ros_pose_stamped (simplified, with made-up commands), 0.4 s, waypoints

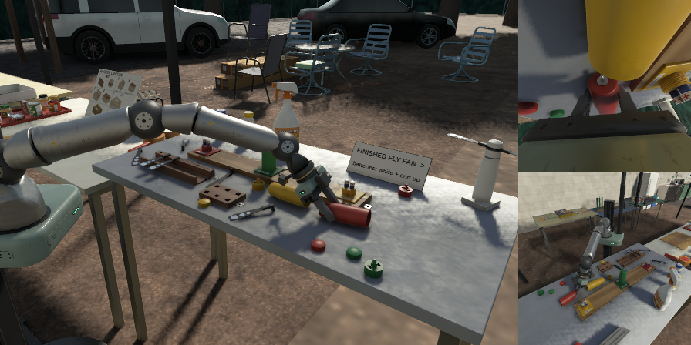R 894 23 23, 61 -20 -77, 50 85 18, 43. Base. Camera 684 -920 566, 1 91 -41, 100 -1 0
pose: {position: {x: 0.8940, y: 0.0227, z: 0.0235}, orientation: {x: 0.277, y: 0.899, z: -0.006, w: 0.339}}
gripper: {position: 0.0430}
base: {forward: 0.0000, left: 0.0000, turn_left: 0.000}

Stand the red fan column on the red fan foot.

pose: {position: {x: 0.8824, y: 0.0308, z: 0.0643}, orientation: {x: 0.281, y: 0.902, z: 0.001, w: 0.327}}
gripper: {position: 0.0326}
base: {forward: 0.0001, left: 0.0000, turn_left: 0.000}
